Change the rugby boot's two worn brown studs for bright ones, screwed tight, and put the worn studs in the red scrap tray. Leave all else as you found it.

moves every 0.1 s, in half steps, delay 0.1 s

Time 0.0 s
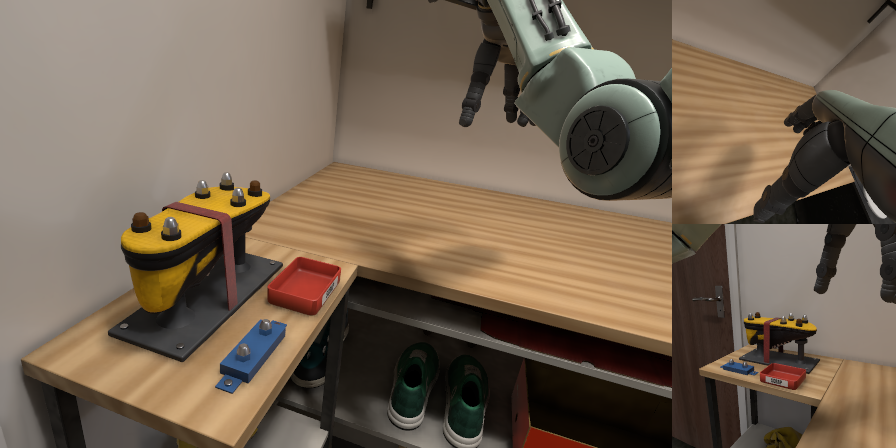C523 R572523428500600501581499558115t519487648i527625649m505626650r484626645e571514339

hold
Rm500498500
Ri497500500m500477498r500488501
Ri495500500m501448482r500451492
Ri493500499m502437455r502431465
Rm502456451r503443438
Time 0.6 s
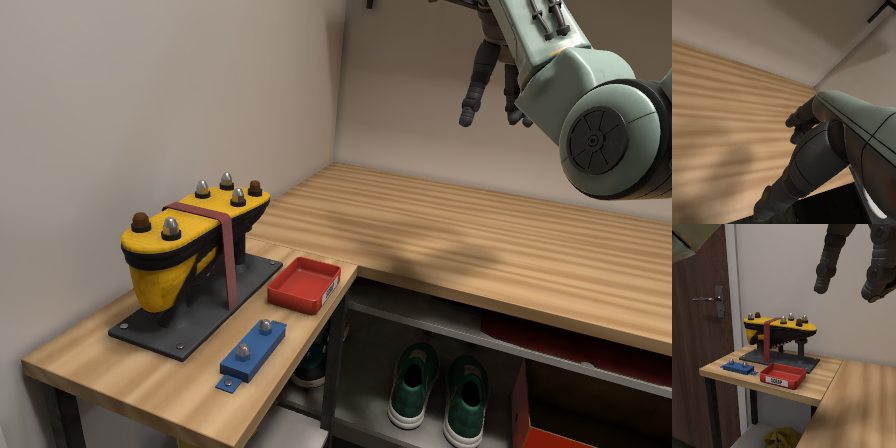C523 R572523428500600501581499558097t519487648i523624649m506583638r483589642e571514339

Rm502482466r504475447
Rm501496487r501495472
Rm500498492
Ri500501500m500500495
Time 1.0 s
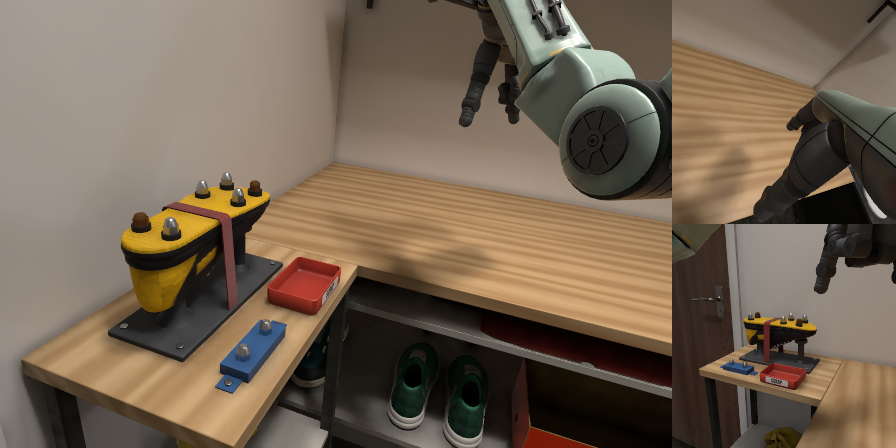C523 R572523428500600501581499558081t520487647i520621650m508553595r487548581e571514339

R487502496502498502500t500503501i500497500m500500496
R469506492506494503500t500507501i500493500
R445512485512490502500t500510501i500491500
R424516478519486503500t500510500i500491500
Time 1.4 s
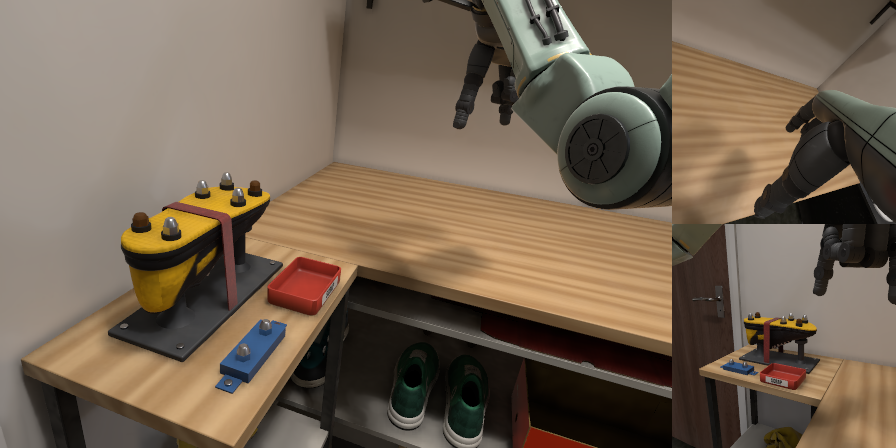C523 R567524428498600505579498561072t520493649i520615650m508553590r487548580e570516337

R410518476521484507500t500510500i500490500
R404520475523484507500t500510500i500490500
R406522475523484507500t500511500i500490500
R406522475523482509500t500511500i500490500
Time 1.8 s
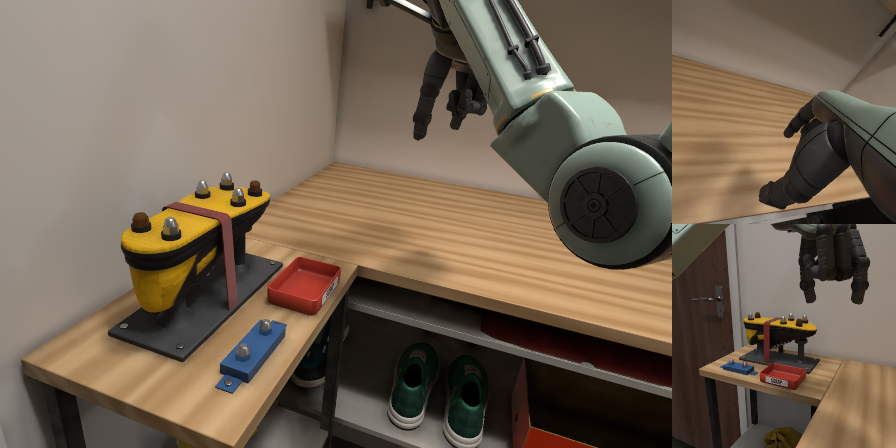C523 R549528423494598519573492568055t520504649i520604650m508553590r487548580e565524326

R404522475521482507500t500511500i500489500
R404522475521482507500t500510500i500489500
R404524477510482503500t500510500i500489500
R402524479493482495500t500510500i501490500
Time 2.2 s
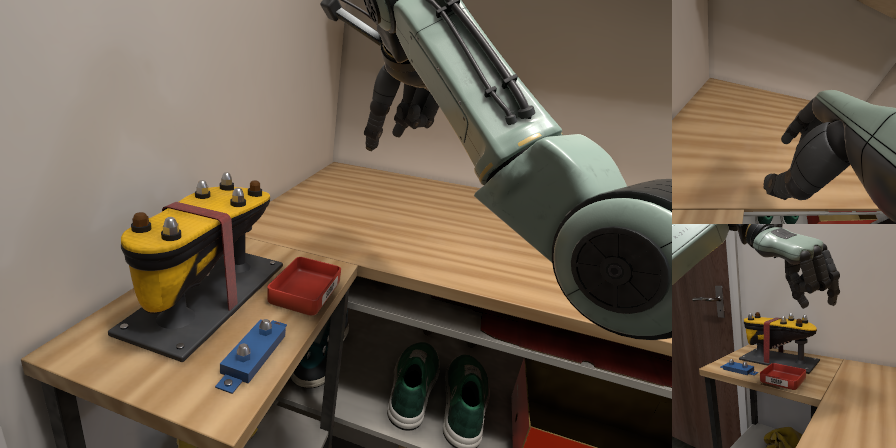C523 R527532419485593533564483575034t520518649i520590650m508552589r487548580e562530314

R401522483482482488500t500510500i500495500
R401522485478482487500t500501500i500499500
R401522483478482487500t501512497i502484496m500500498r500501498
R401520481480482489500t500501500i500498500m500500501r500500499
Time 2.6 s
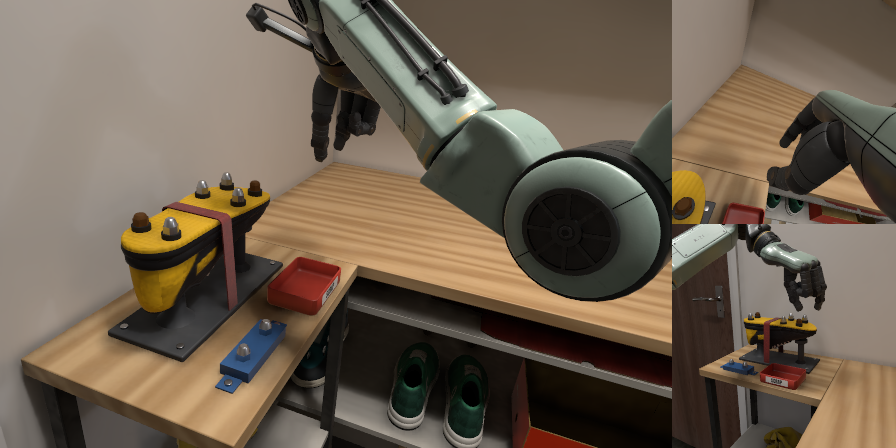C523 R502539413490598520550488586020t520528649i520581650m508552589r487548580e552524315

R403520483480482489500t499503501m500500501
R409520484480484489500t500509498i500494498m500500499
R426516488485486492500t502525492i504476492m500499496r500500497
R446512491489490495500t500499500i499504501m500500501r500500501
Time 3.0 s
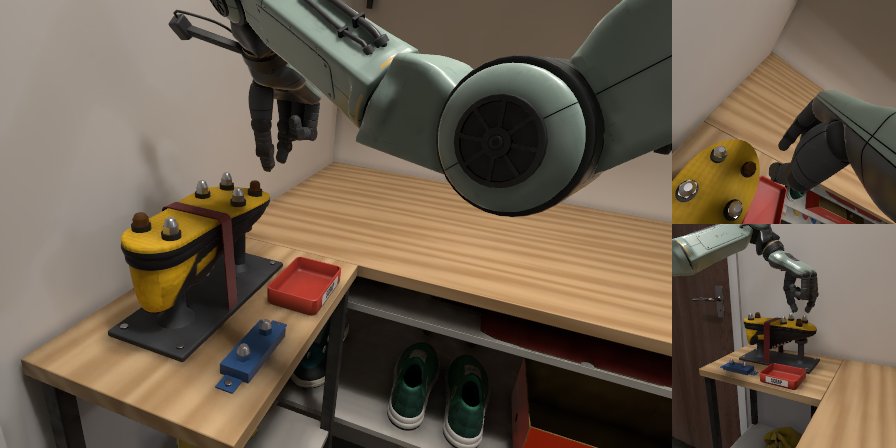C523 R482543409498600504538497593004t520538647i522571648m508552588r487548579e538512320

R469506494494494497500m500500502
R490500497t499487504
hold
Ri500501500
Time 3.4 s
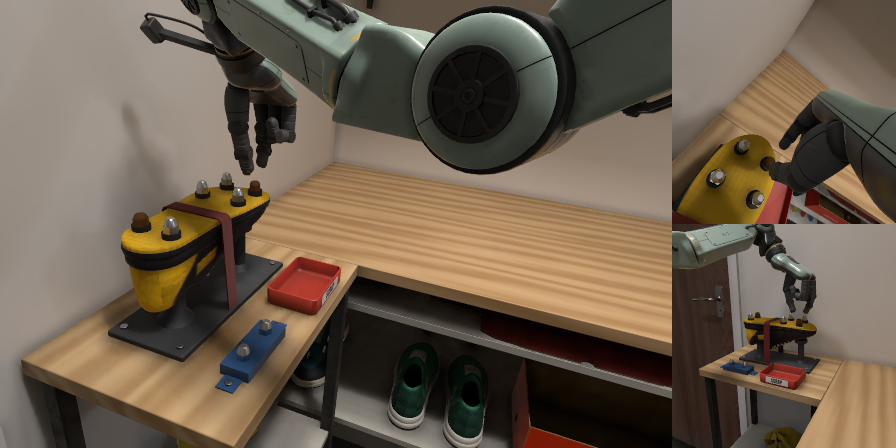C523 R476545407501600500534500594012t519534649i520579650m508552590r487548580e533506322

hold
hold
R500516500
R502532498
R502538498
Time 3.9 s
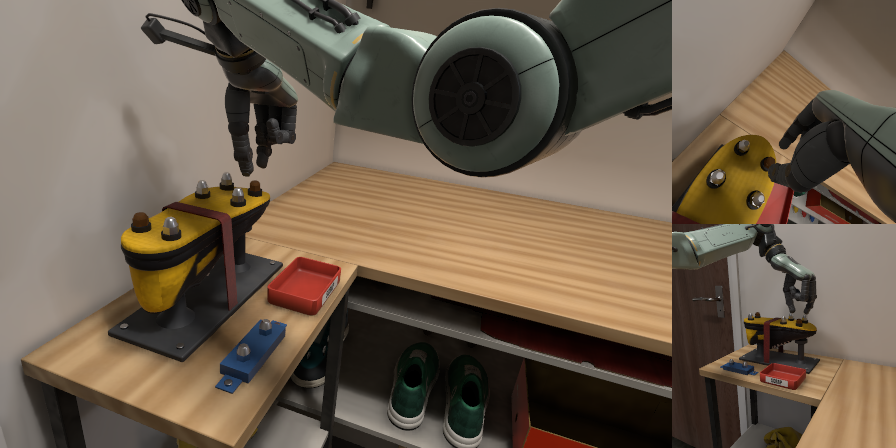C523 R476546407500600500534500594014t519533649i521579650m508552590r487548580e533506322

R500534500
R500520500
hold
hold
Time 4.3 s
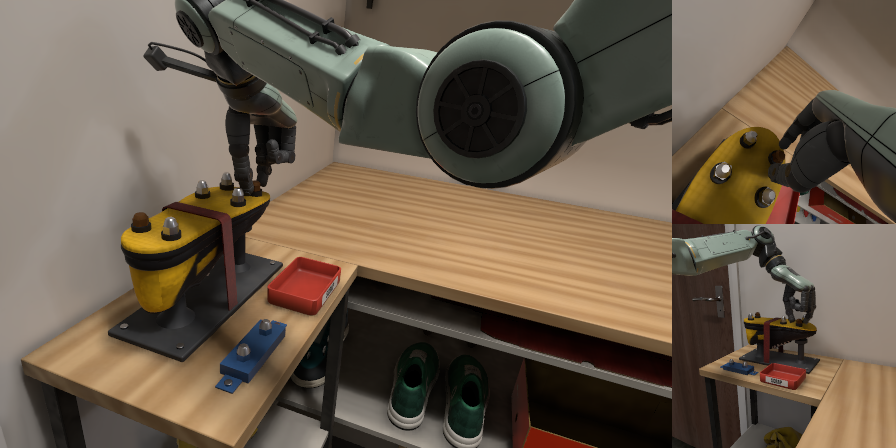C523 R476553407500600500534500594014t519533649i521579650m508552590r487548580e534508321

hold
Rt500503500i500499500
R500498500500498500500t500506500i500495500
Rt500506500
R500500500500498500500t500505500i501495500
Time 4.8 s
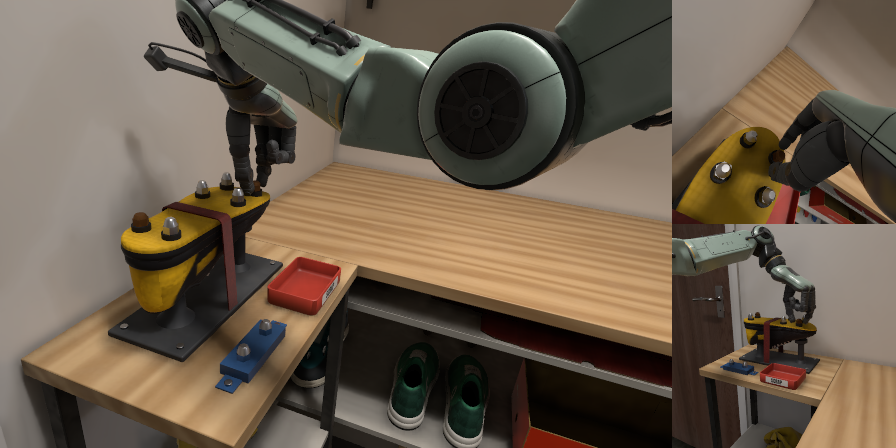C523 R476553407500600500534500594010t520535649i521577650m508552589r487548580e534508321

Rt500505500i501495500
R500500500500498500500t500505500i501495500
R500500500500496500500t501507498i501493498r500500499
R500500500500494500500t503523491i504477491m500500497r500500497
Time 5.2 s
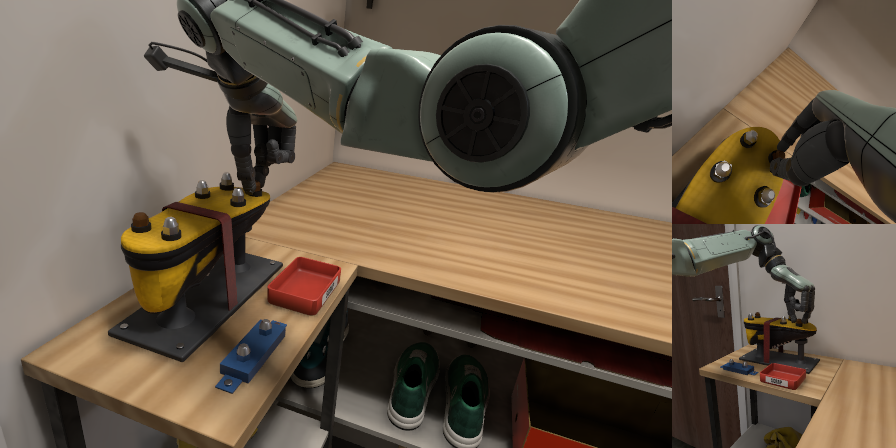C523 R476553407500600500532500595003t520540649i521573651m508552589r487548580e534508321

R500502500500480500500t505538482i507463481m500500496r500500496
R500504500500464500500t505542479i508460478m500500496r500500496
R500502500500456502500t504542479i508459477m500500496r500500496
R500502500500454502500m500500496r500500497
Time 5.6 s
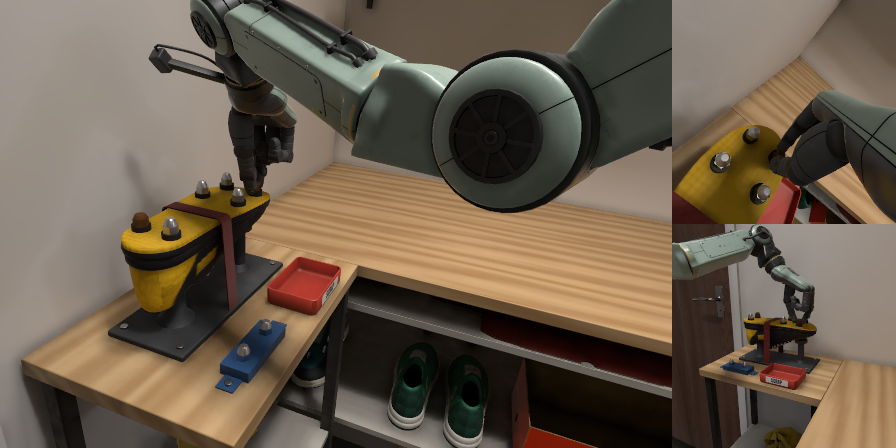C523 R476553407501600500517500598000t522542648i521571650m508552586r487548576e538512320

R498502502500454500500m500500496r500500497
R498502500500454500500m500500496r500501497
R498502500500454502500
R500502500500456502500m500500496r500501497
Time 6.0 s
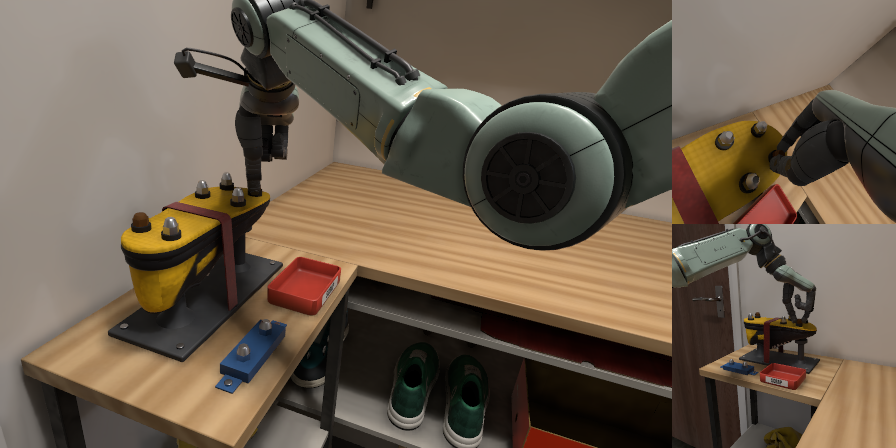C523 R476553407501600500487500599000t522543648i521571650m508553581r487548572e544518319

R500502500500458500500
R500502502498462500500
R502502502498478500500m500501498r500502498
R502502502
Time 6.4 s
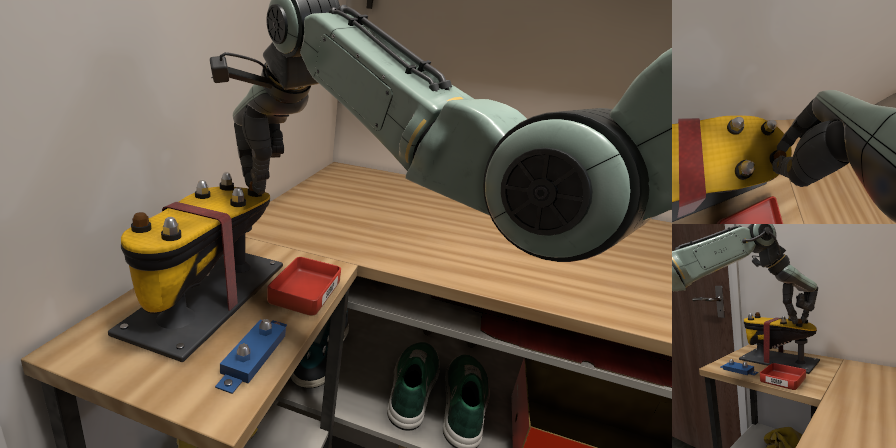C523 R476553407500600500452500588000t517543648i522571650m508553577r487550569e549520320

hold
hold
Rt505522492i504478491
R502502502500502500500t500499500i500499500
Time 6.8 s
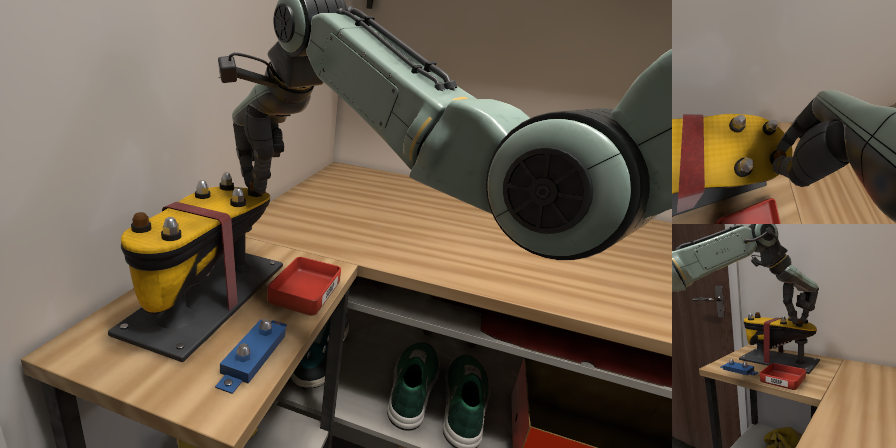C523 R476553407500600500449500586000t517543648i522571650m508554575r487552567e549520321

Ri499500500
R500500500500502500500i499501500
Rt500500499
R500500500500506500500i500500499
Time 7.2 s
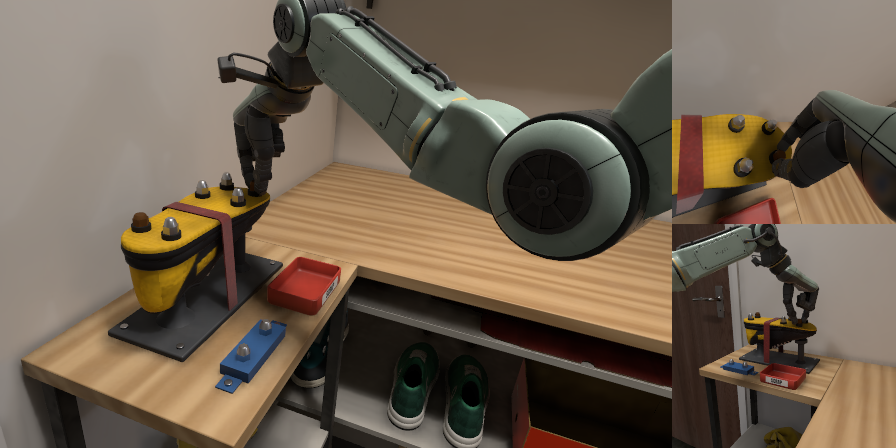C523 R476553407500600500450500587004t517540648i522573650m508554575r487552567e549520321

R500498500500518500500t500496500i499504499m500500501r500500501
R502498500500526500500t501494500i498506499m500500502r500498506
R513498506500518500500t502495501i499505500m500499508r500497508
R523498509t502498501i500501501m500499505r500497508
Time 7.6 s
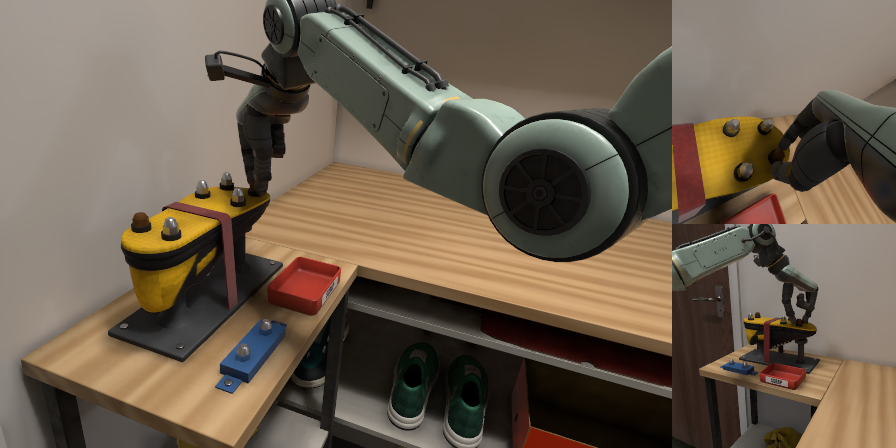C523 R477553407500600500463500593011t517536648i521578649m508553577r487550571e548520320

R517498494i500498501m500499508r500499506
R503500475t501501500m500500506r500500504
R484500472m500500506
R469500482
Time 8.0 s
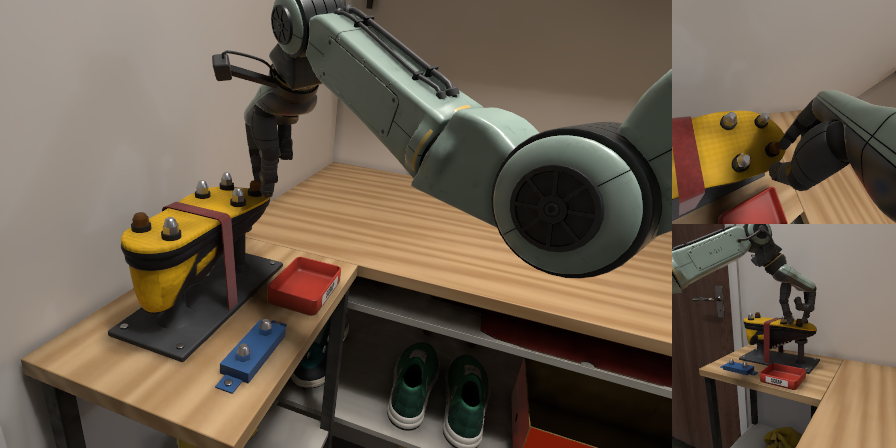C523 R479553405500600500464499593012t519535649i520580651m508552587r487548579e550522318

R461502497i501494499m499500502
R469502512i501491498
R485500526
R503498534i500499500
